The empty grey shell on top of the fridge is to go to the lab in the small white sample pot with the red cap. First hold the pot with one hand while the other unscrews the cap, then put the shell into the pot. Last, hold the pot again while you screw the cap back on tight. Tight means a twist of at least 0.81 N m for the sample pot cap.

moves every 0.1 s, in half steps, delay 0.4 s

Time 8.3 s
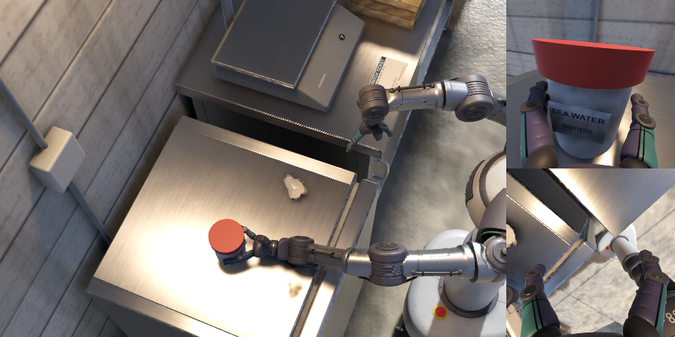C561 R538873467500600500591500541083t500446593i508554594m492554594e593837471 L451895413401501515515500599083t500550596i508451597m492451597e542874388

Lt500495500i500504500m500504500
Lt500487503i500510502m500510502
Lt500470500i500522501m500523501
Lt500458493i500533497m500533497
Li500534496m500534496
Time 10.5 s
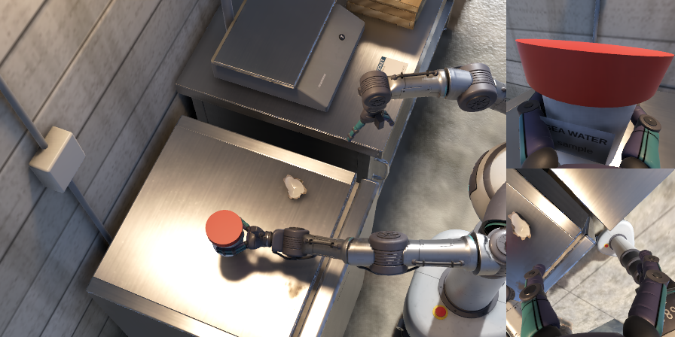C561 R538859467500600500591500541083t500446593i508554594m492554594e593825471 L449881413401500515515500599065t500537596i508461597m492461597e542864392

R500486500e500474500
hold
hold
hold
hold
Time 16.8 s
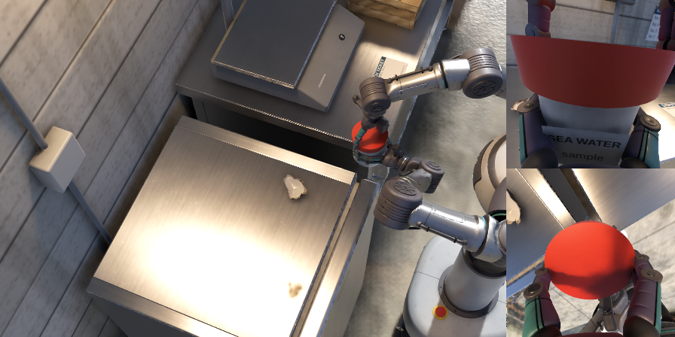C561 R538865467500600500578500563078t500454597i508544597m492544597e593814472 L536876468419500559559501581062t500535596i508462597m492462597e547840409

R501500501501462501500
R500500503500460500500
R499500501500458500500
R500500500501454501500
R500500500501452501500e499502516
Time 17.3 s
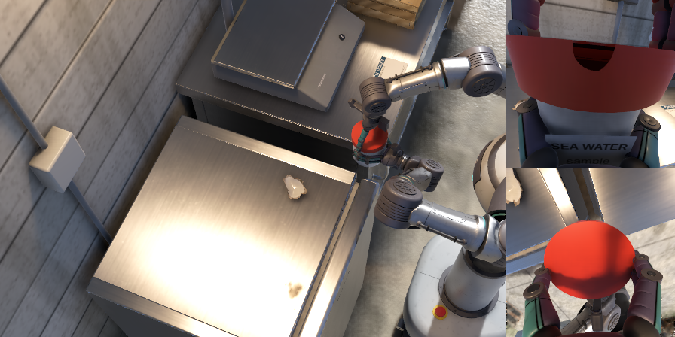C561 R538865467500600500562500579078t500454597i508544597m492543597e593814473 L536876469418500557557501582061t500535596i508462596m492462596e547840410

R500500500501454501500
R500500500500456500500
R500500500500458500500
R500500500501462501500
R500500500501466501500
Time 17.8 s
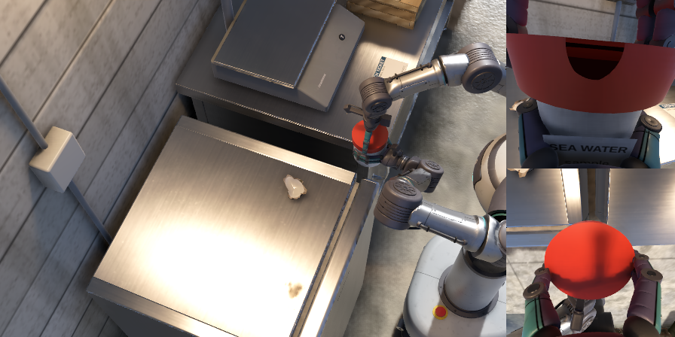C561 R538865467500600500532500595078t500454597i508544597m492544597e593814475 L536876469419500559559500581061t500535596i508463596m492463596e547840409

R500500500501472499500
R500500500501482499500
L501498499
hold
hold
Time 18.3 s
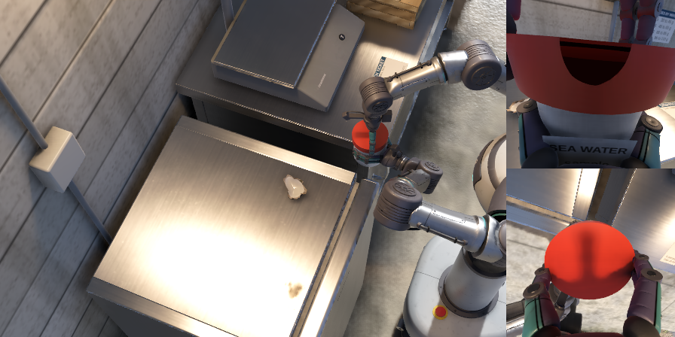C561 R538865467500600500498500600078t500454597i508544597m492544597e593814478 L536876469421500561561500579061t500535596i508463596m492463596e546840408

Lt500481499i500518500m500517500
L504498498t500499500i500500501m500500501
Lt500500501i500499500m500499500
Lt500499500
Lt500498500i500501500m500501500
Rt500542498m500462498 Li500501501m500501501
Lt500502501i500498501m500497501
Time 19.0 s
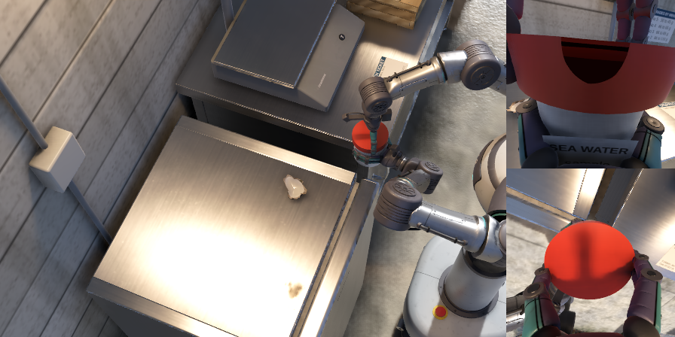C561 R538865467500600500493500600078t500454597i508544597m492544597e592814478 L536876469421500561561500579066t500538595i508461597m492461596e546840408

Lt500506501i500495501m500495501
Lt500506501m500495500
Li500497500m500497500
Lt500501500m500500501
Lt500499500m500502500
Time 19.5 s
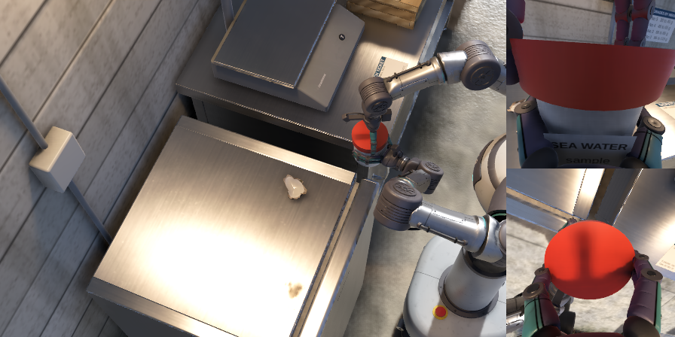C561 R538865467500600500493500600078t500454597i508544597m492544597e592814478 L536876469421500561561500579073t500541595i508457596m492457596e546840408

Li500501500
hold
L501500499i500502501m500501500
hold
L504500498
L506500497
L507498495i500502500
L507498495
L506500497t500497500i500499500m500504500
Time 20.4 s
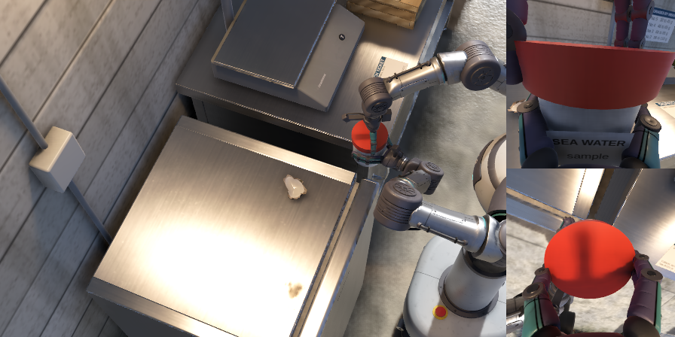C561 R538865467500600500493500600078t500454597i508544597m492544597e592814478 L537876468421500561561500579079t500545596i508454597m492456597e546840408

Lt500495500m500506500
L501500499
Lt500497500m500499500
Lt500495501i500506501m500507501
Lt500478501i500519503m500521501
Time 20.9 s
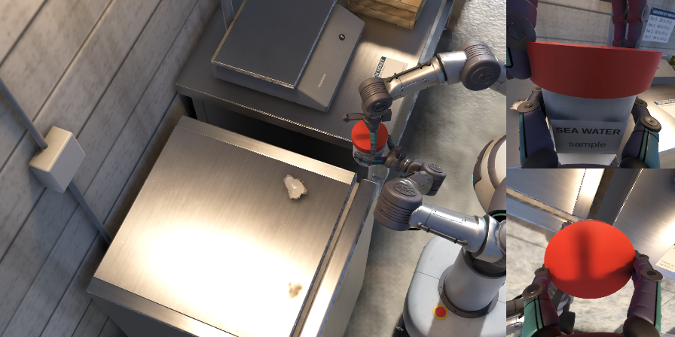C561 R538865467500600500493500600078t500454597i508544597m492544597e592814478 L538876468421500561561500579077t500544596i508455597m492457597e546840408

Rt500541499m500461498 Lt500463495i500531501m500533498
Lt500460492i500532500m500536496
R500500500500490500500 Lt500460489i500531498m500536494
R500500500500470500500 Lm500536494
R500498500500444500500
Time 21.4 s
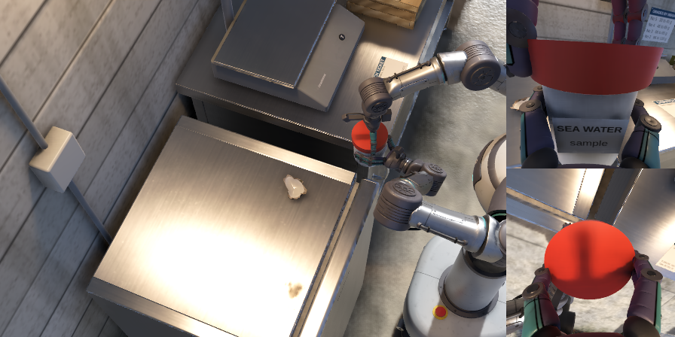C561 R538865467500600500493500600078t500454597i508544597m492544597e592814478 L538876467421500561561500579069t500539596i508458598m492460597e546840408

R500498500499416501500 Lt500462490
R499498501499400501500
R499498501501394501500
R500498500501392501500e494512522
R500498500500392500500
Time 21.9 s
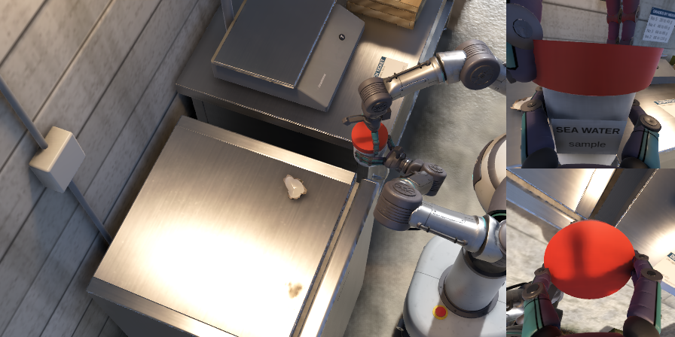C561 R538865467500600500471500596078t500454596i508543597m492544597e592815479 L538876467421500561561500579064t500536596i508460598m492461597e546840408

R499498501500392500500
R500498500500392500500
R500498500500394500500
R500498500499394501500
R500498500499392501500
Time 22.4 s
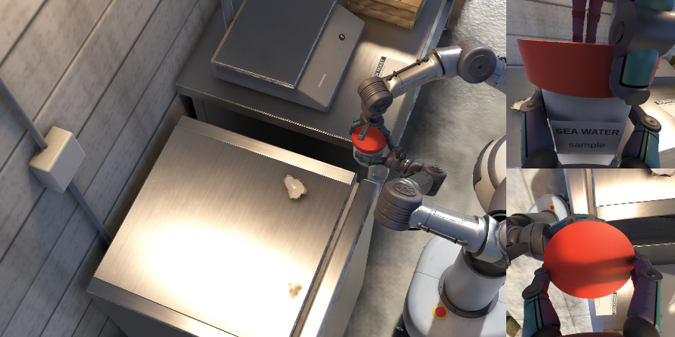C561 R538865467500600500405500531078t500454596i508543597m492543597e591817484 L538876467421500561561500579064t500536596i508460598m492461597e546840408

R501498499500392500500e495512514
R501498499500392500500
R500498500499392501500
R500498500499392501500
R503498500501394501500
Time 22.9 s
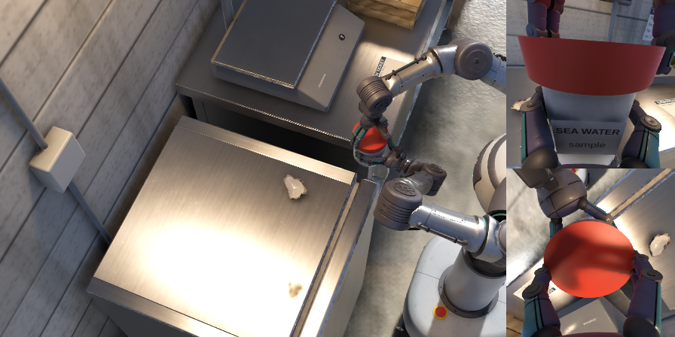C561 R538865467500600499421500438078t500454596i508543597m492543597e590820487 L538876468421500561561501579064t500536596i508460598m492461597e546840408

R503498500501394501500
R501496501500392500500e495516509
R501498501501392499500
R501498501501392501500
R501496501501400501500
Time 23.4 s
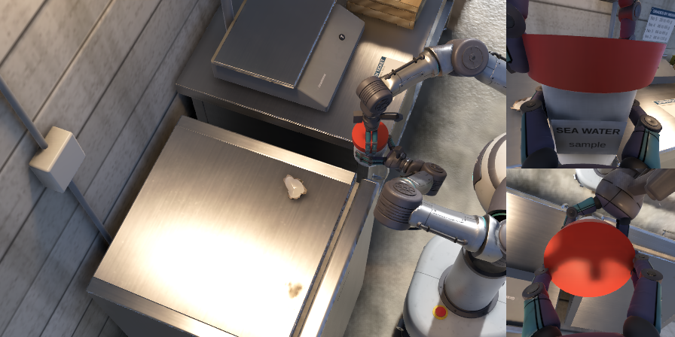C561 R538865466500600499508499400078t500454597i508544597m492544597e589823489 L538876468421500561561501579065t500537596i508461598m492461597e546840409

R500498500500414500500
R500498500500440500500
R500496500500470500500
R503492500
R501488499
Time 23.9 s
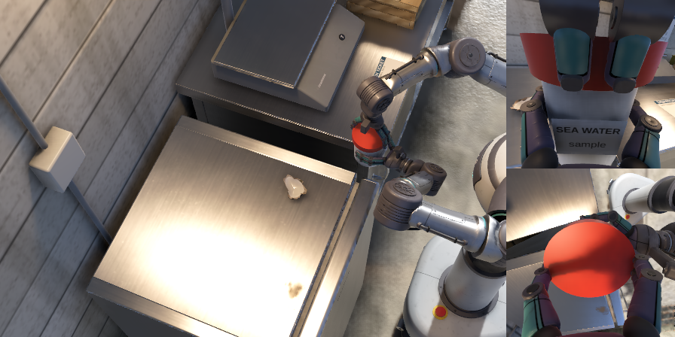C561 R538864466500600500587500450078t500454596i508543597m492543597e588825491 L538876468421500561561501579065t500537596i508461598m492461597e546840408

R500490500
hold
hold
hold
R501492499t500541499m500460497
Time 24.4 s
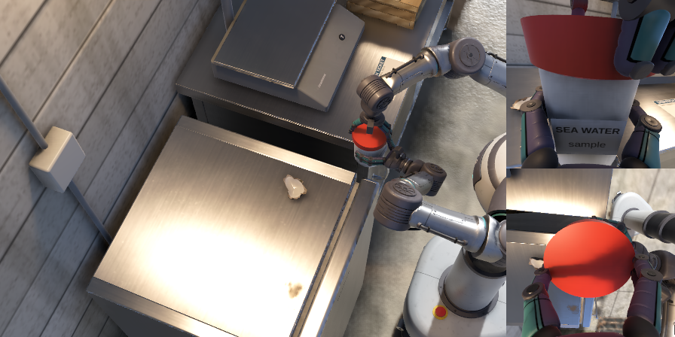C561 R538863467501600500597499476078t500454596i508543597m492543597e588825491 L538876467421500561561500579064t500536596i508460598m492461597e546840408

R501482499 L499498499
R500472500 L490500491500498500500
R500466500 L478504480
R501470499 L457508461500496500500
R501478499 L435512444500492500500
R500488500 L419514432500490500500
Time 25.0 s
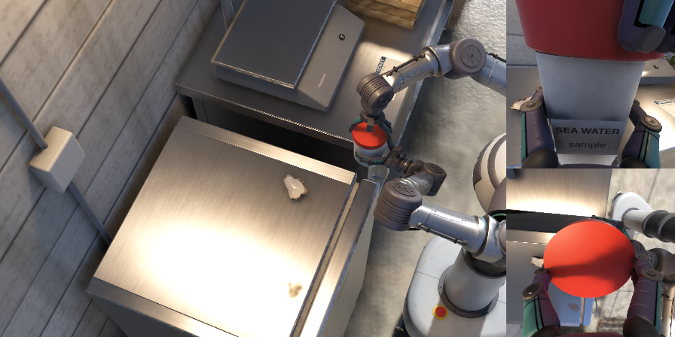C561 R538860467501600500597499476078t500454596i508543597m492543597e588825490 L538876467421500561561500579064t500536596i508460598m492461597e546840408

L413516426500490500500
L413516423500490500500
L411516422500490500500
L410516424500490500500
L410516424500490500500
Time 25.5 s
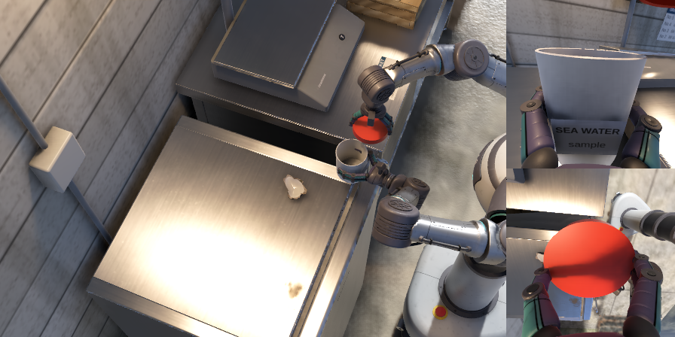C561 R538854466500600500597499476078t500454596i508543597m492543597e588822487 L524879456417500557556500583064t500536596i508460598m492461597e544839396

L413516423500490500500
L413516423501490499500
L410516424501490499500
L411516425500490500500
L417516428500490500500
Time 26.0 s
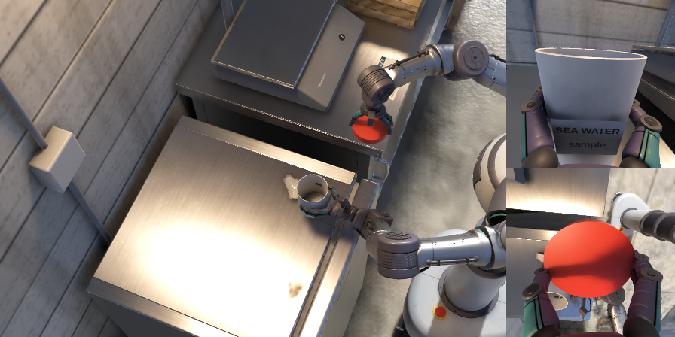C561 R538854467501600500597499476078t500454596i508543597m492543597e588822487 L500883435413499549549500587064t500536596i508460598m492461597e544840380

L426518436500492500500
L448524456500494500500
L472532477t500470495i500523500m500528498
L490528491t500489500i500508501m500510501
L497516497t500501500i500500501m500500501
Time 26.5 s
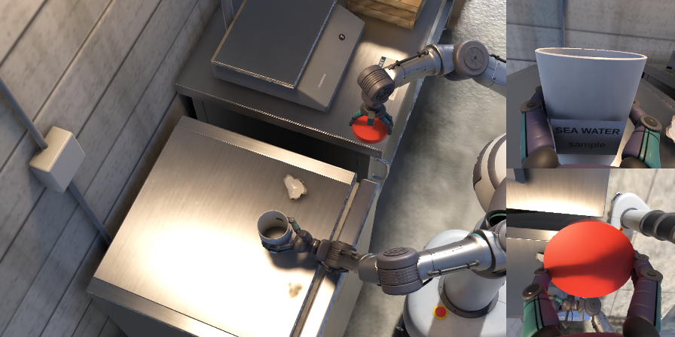C561 R538854467501600500597499476078t500454596i508543597m492543597e588822487 L476888415409500541541499591064t500536596i508460598m492461597e545847374

L500506500m500500501
Li500500501m500500501
Lt500499500m500501500
Lt500501501i500499501m500499500
L503500500t500507501i500497500m500495500
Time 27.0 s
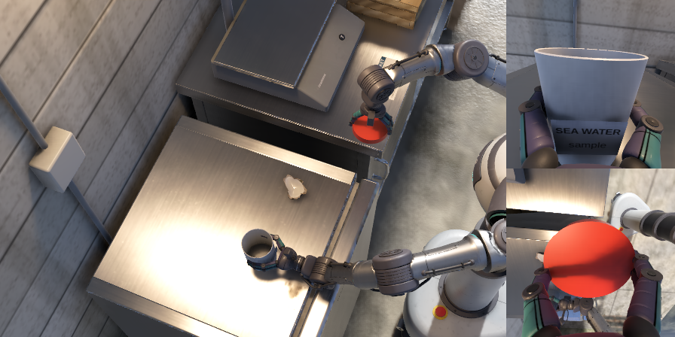C561 R538854467501600500597499476078t500454596i508543597m492543597e588822487 L468895408408500538538499592069t500539596i508458598m492459597e544855377

L513498495t500511500i500495500m500491500
L526496489i500496499m500494500
L549496479497500500500t500503499i500498499m500498500
L567494477t500497500i500502499m500503500
L575492498496508496500t500494500i500504499m500506500
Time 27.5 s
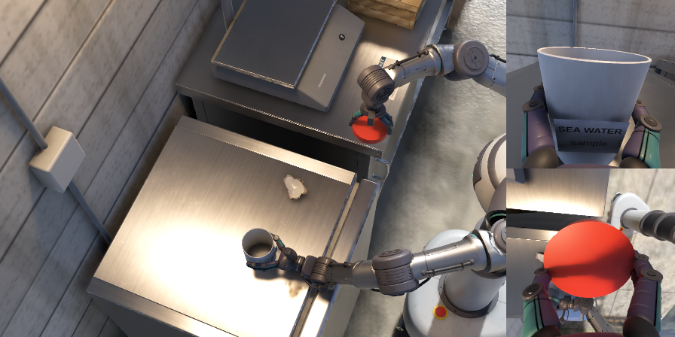C561 R538854467501600500597499476078t500454596i508543597m492543597e588822487 L469895408408500538538500592080t500545596i508454598m492455597e544855377

L571492526491516489500t500495500
L558496561485526481500t500495500m500504500
L545498587479534476500t500496500i500502499m500504500
Rt500540500m500459497 L537498596473540470500t500496500i500503500m500504500
L533496592470544467500t500497500i500504500
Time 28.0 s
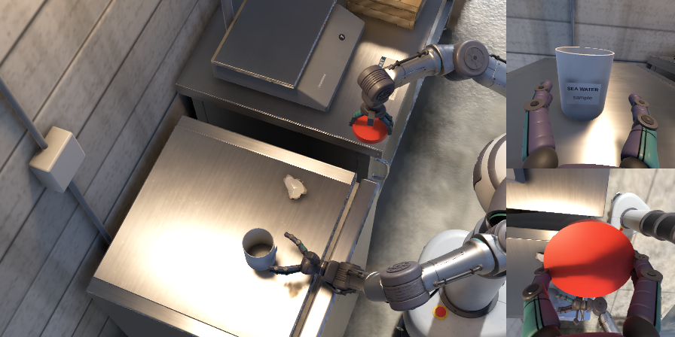C561 R538854466501600500597499476078t500454596i508543597m492543597e588823487 L484894406409503542542501591081t500547596i508455598m492455597e547848367

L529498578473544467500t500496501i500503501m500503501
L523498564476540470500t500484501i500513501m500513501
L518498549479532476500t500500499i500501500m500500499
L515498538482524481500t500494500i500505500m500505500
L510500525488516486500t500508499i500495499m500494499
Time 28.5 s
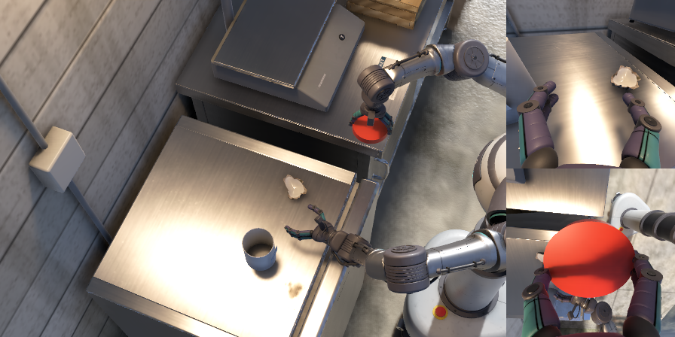C561 R538854467501600500597499476078t500454596i508543597m492543597e588822487 L495893429433536565571505570070t500541596i508459597m492460597e547837372

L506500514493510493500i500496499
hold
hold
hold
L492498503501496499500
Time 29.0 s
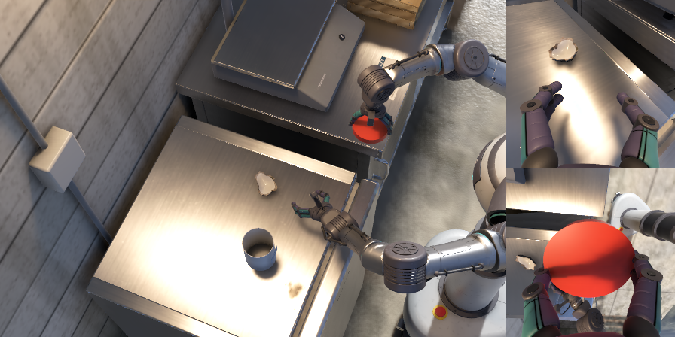C561 R538854467501600500597499476078t500454596i508543597m492543597e588822487 L500894439458557571586500551062t500536597i508463598m492464597e546837373

L479498508501492499500
L462498515500484500500
L447498520500476500500
L433498526500470500500
L428504532500470500500
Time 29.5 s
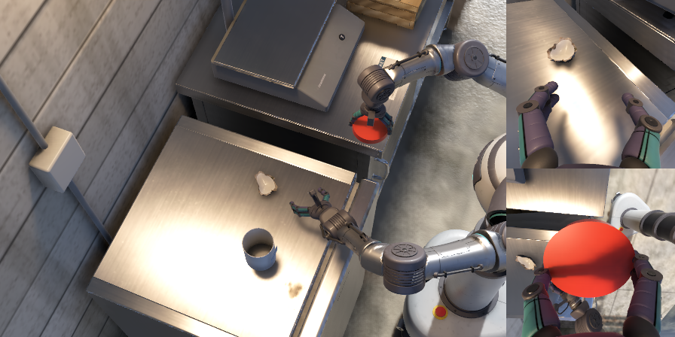C561 R538854466501600500597499476078t500454596i508543597m492543597e588822487 L499893440458557570586500552068t500540596i508461597m492461597e546838373

L439518534500480500500
L459532533
L469532528
L473526524t500498500i500501500m500501500
L477520520t500494500i500505500m500505500
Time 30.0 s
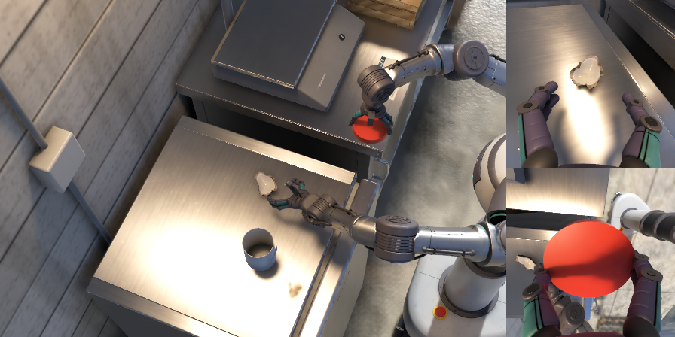C561 R538854467501600500597499476078t500454596i508543597m492543597e588822487 L483894447443557559572500570069t500540596i508461597m492461597e544839389

L484516512t500491500i500508500m500508500
L493510505t500490500i500510500m500510500
Lt500492500i500511500m500511500
Lt500494500i500512500m500512500
L500498500500498500500t500502500i500501500m500501500
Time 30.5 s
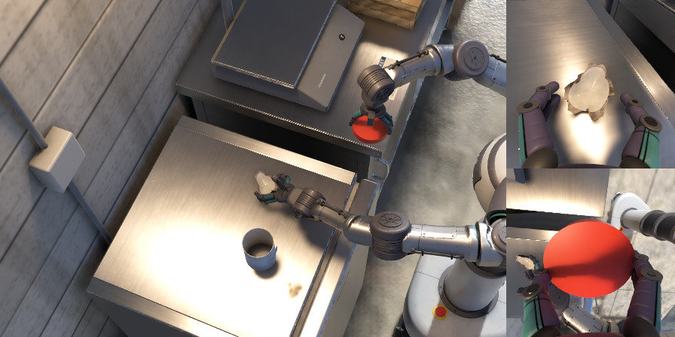C561 R538854467501600500597499476078t500454596i508543597m492543597e588822487 L475902454443558558571499571062t500537596i508463597m492464597e543857399

Lt500494500i500504500m500503500
Lt500484497i500513497m500513497
Lt500482497i500515497m500515497
Lt500483496i500517497m500515497
Lt500482496m500514497
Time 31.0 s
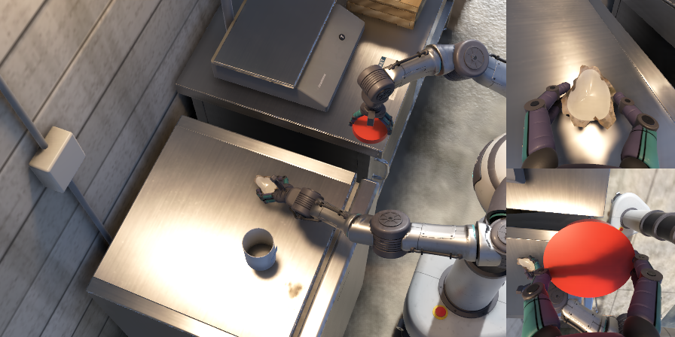C561 R538854467501600500597499476078t500454596i508543597m492543597e588822487 L475903454442558558570500571046t500531596i508473597m492474597e544860401

hold
hold
L500486500
L499470499499502501500
L498454493492506506500
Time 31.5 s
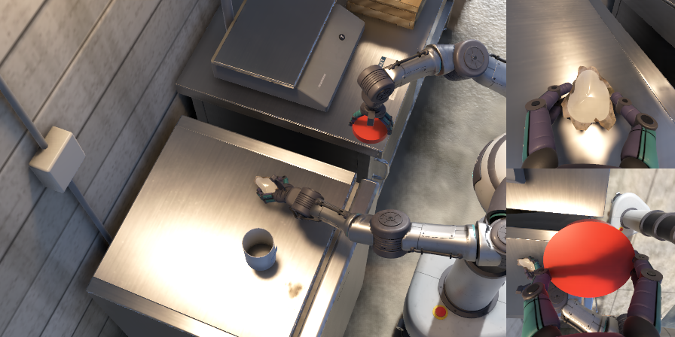C561 R538854467501600500597499476078t500454596i508543597m492543597e588822487 L475903454442558558570500571041t500528596i508476597m492477596e544860401

L499446486484510512500
L499454477471516520500
L497468468462522527500e497464476
L495472461452530535500e500466473
L495468455444534538500e501464472
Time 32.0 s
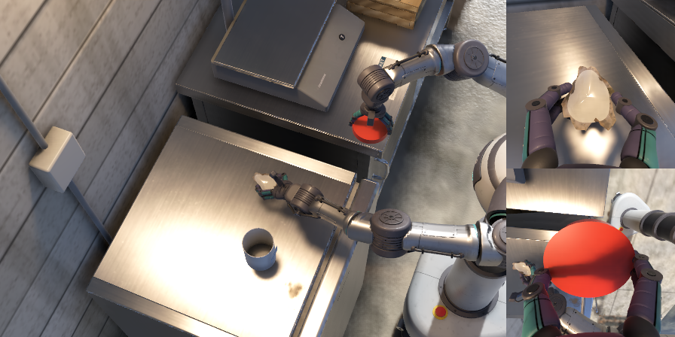C561 R538854467501600500597499476078t500454596i508543597m492543597e588822487 L474895453442558557572505569041t500528596i508476597m492477596e543855399

L495466449437538540500
L493464448434542540500
L492462447431544537500
L493462445428544535500
Rt500539500m500458497 L495464446428544532500
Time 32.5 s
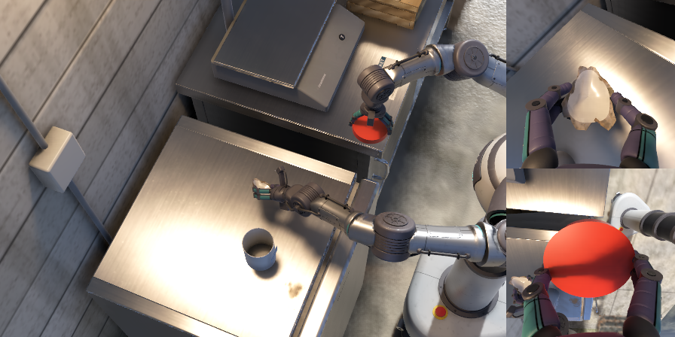C561 R538854467501600500597499476078t500454596i508543597m492543597e588822487 L473886443437562547578551537041t500528596i508476597m492477596e543844393

L495464446428546529500
L493464445426548525500
L493462445426548522500
L493464448430546518500
L494466454433544515500
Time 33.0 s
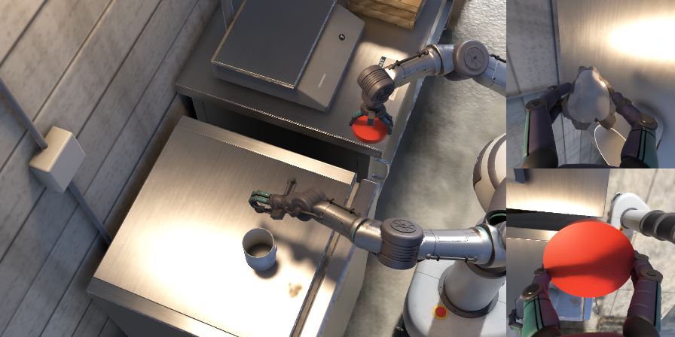C561 R538854467501600500597499476078t500454596i508543597m492543598e588822487 L471877428432566531556575465041t500528596i508476597m492477596e545835385

L494470459441538511500
L495476463449532508500e504498487
L497490470459526506500
L498504479469520507500
L499518489483512504500
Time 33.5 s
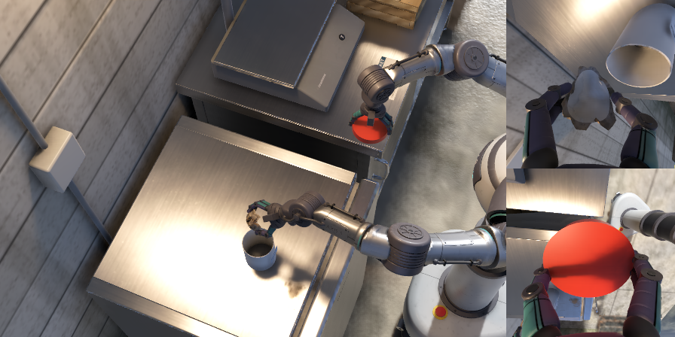C561 R538854467501600500597499476078t500453596i508543597m492543598e588823487 L469868414430570516518539410041t500528596i508476597m492477596e547831380

L500524497
L500518500
hold
hold
hold
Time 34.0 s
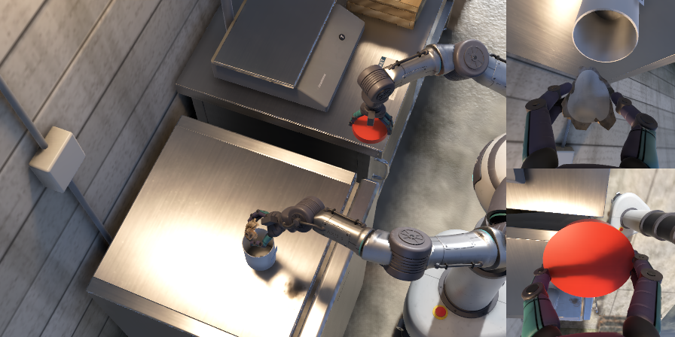C561 R538854467501600500597499476078t500453596i508543597m492543598e588822487 L468868408429570510499513401041t500528596i508476597m492477596e547831378

L500512497
L500526494499502501500
L500536494
L500540497t500486498i500512498m500510499
L500536500t500495500i500504500m500503500
L501524501t500501500i500499500m500499500
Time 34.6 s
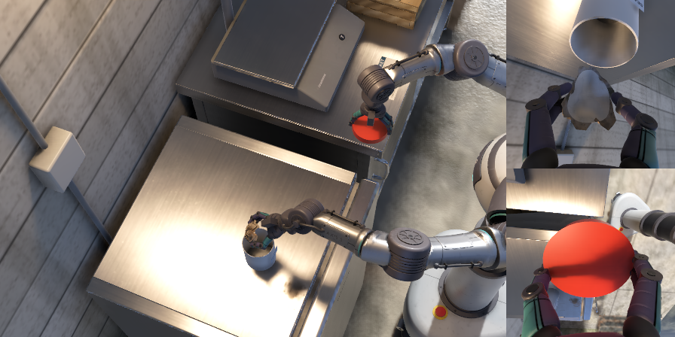C561 R538854467501600500597499476078t500453596i508543597m492543598e588822487 L468871408429570510499513401041t500528596i508476597m492477596e547832378

L501512501
Li500499500
L500500500t500501500m500499500
Lt500503500i500497500m500497500
Lt500506500i500494500m500492500
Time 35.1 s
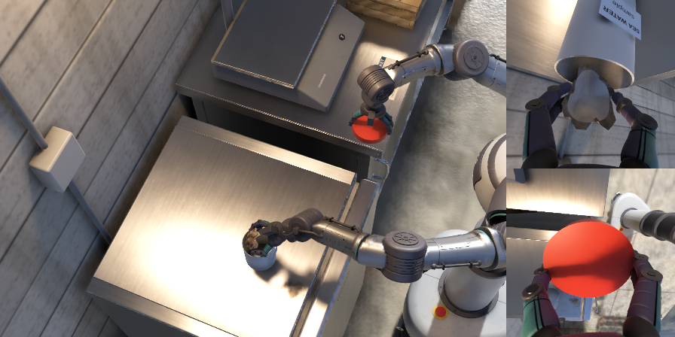C561 R538854467501600500597499476078t500453596i508543597m492543598e588822487 L468880408429570510498512401043t500529596i508475597m492476597e546835378

Lt500504500m500493500
Lt500501500
Lt500498500
hold
Lt500499500
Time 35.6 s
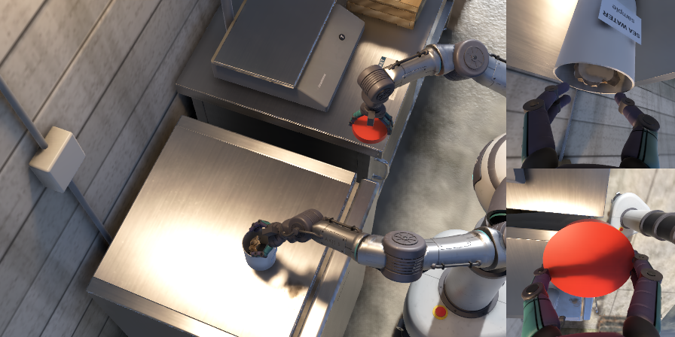C561 R538854467501600500597499476078t500453596i508543597m492543598e588822487 L468880408429569510498512401050t500533596i508471597m492472597e546835378

L500496500
L500486500
L503472500503500500500t500502500i500498500m500498500
L506460497511498499500t500505500i500494500m500494500
L510456495523496499500t500509500i500491500m500491500
L515470492538492500500t500511500i500489500m500489500
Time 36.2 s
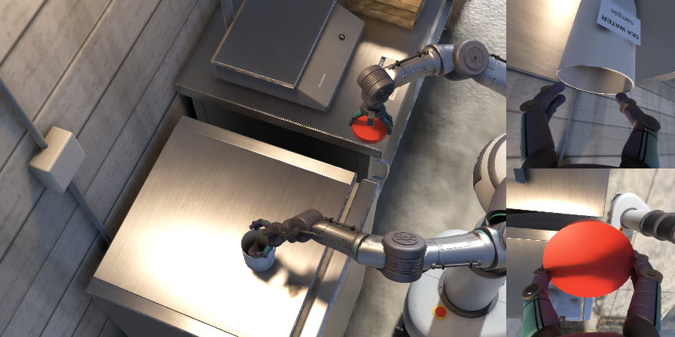C561 R538854467501600500597499476078t500453596i508543597m492543598e588822487 L468880408429570510498512401054t500533596i508468597m492468597e546835378

L519486491551490500500t500511500i500489500m500489500
L524496489563488496500t500508500i500492500m500492500e519522434
L528498487573486494500
L529500486580482486500
L532502486583480480500
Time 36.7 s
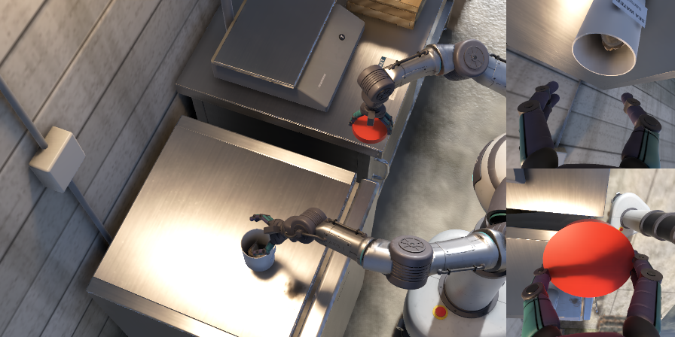C561 R538854467501600500597499476078t500453596i508543597m492543598e588822487 L470871407429567519501528404071t500542596i508459597m492459597e548832373

L531506487584478476500
L529508486582478472500
L528510487581476471500
L528514490579472469500
L528516490578470468500
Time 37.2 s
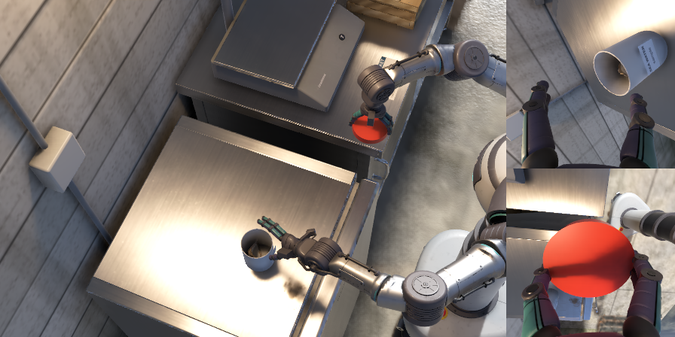C561 R538854467501600500597499476078t500453596i508543597m492543598e588822487 L477871404429550549519581444083t500550596i508451597m492451597e555839356

L528516490578470468500
L528520490579470469500
L527522492578470471500
L525522493574470475500
L522520493570472480500
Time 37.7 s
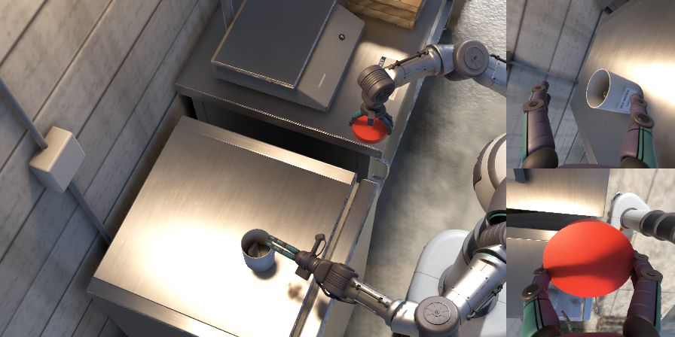C561 R538854467501600500597499476078t500453596i508543597m492543598e588822487 L484874401426527561548585520083t500550596i508451597m492451597e561847346

L520520493563474481500
L518518495554478485500
L513522498542482489500
L506528500532486491500
L497530503518492495500
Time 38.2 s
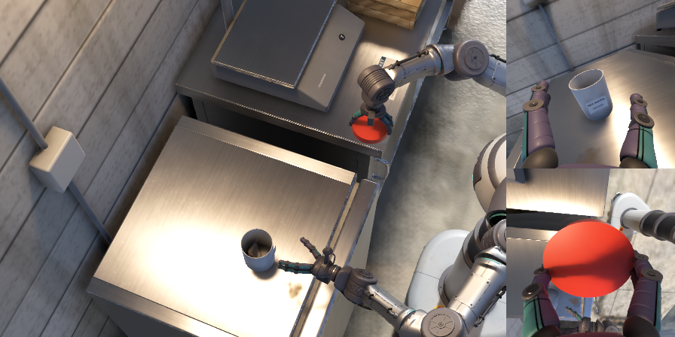C561 R538854467501600500597499476078t500453596i508543597m492543598e588822487 L491879398414507551550535579083t500550596i508451597m492451597e565853343

L492528503
L494516503
hold
hold
L492504503
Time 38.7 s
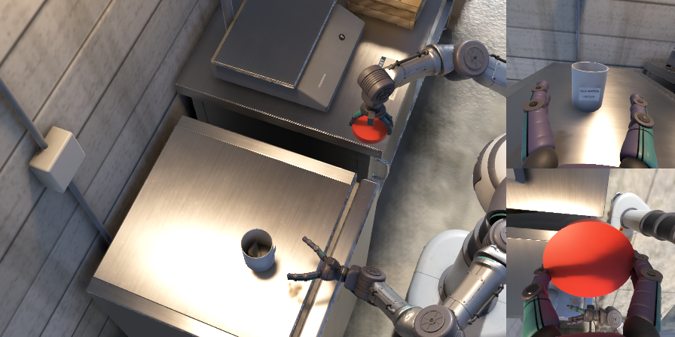C561 R538854467501600500597499476078t500453596i508543597m492543598e588822487 L493886398408500538538500592083t500550596i508451597m492451597e562855345

L478512507
L460524515
L446532521
L440526524
L440514524499500501500
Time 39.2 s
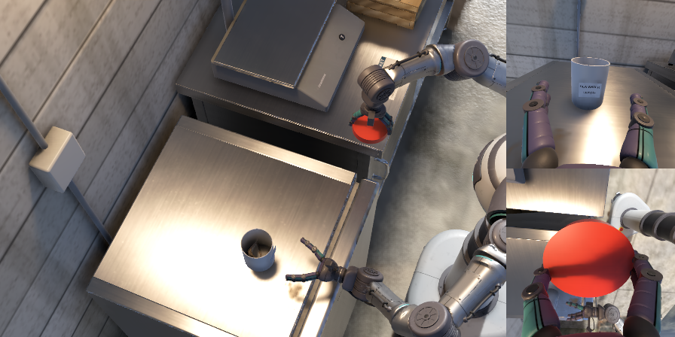C561 R538854466501600500597499476078t500453596i508543597m492543598e588822487 L491888398408500538538500592083t500550596i508451597m492451597e560856347

L443506524
L447502522
L457502518
L469500513t500499500i500501500m500501500
L483500506t500495500i500505500m500505500
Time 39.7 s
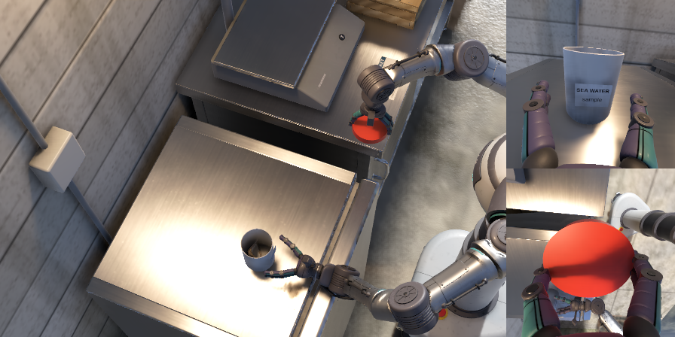C561 R538854467501600500597499476078t500453596i508543597m492543598e588822487 L477895404408500538538500592083t500550596i508451597m492451597e551859360

Lt500492500i500508500m500508500
L499498501t500490499i500510499m500510499
Lt500490499i500510499m500510499
Lt500495500i500500499m500507500
Lt500488503i500509502m500510502
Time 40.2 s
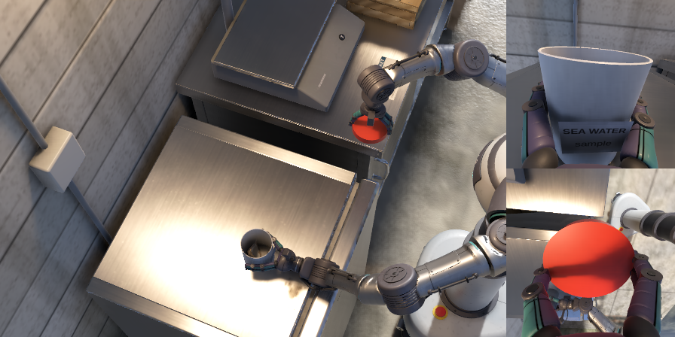C561 R538854467501600500597499476078t500453596i508543597m492543598e588822487 L467895408408500538538500592083t500548597i508453598m492453597e547862370

Lt500471500i500523501m500522501
Lt500459493i500534497m500533497
Lm500534496
R501502499500496500500 L503484500t500460490i500536495m500536495
R503506500500490500500 L510470507m500537494
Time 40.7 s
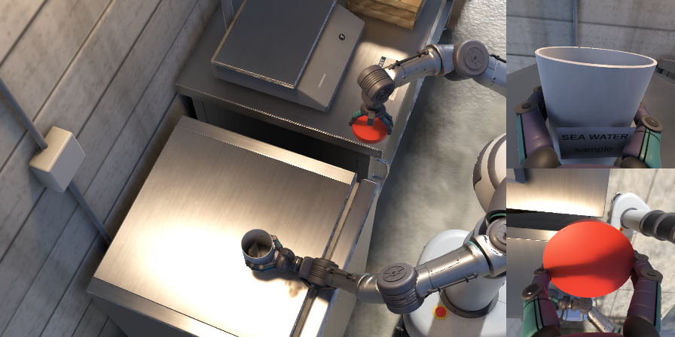C561 R538854467501600500597499476078t500453596i508543597m492543598e588822487 L467895408408500538538500592069t500541596i508460597m492461596e546862371

R503510500499484499500 L531460525500504500500
R503512500499480499500 L555456547500506500500
R503510500497480500500e495510512 L575466566500508500500
R501506501497486500500 L590478576500510500500
L594484580500510500500
